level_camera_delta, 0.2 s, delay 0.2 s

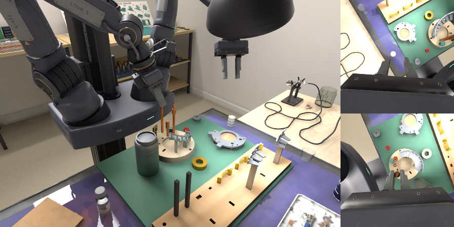R -29 311 604, 33 94 13, 39 0 -92, 13. L 223 289 762, 4 91 -42, -100 0 -9, 35. Base. Camera 488, 0 51 86, 100 0 0

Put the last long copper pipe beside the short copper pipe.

R501519503499500500499 L500500500 B500500500
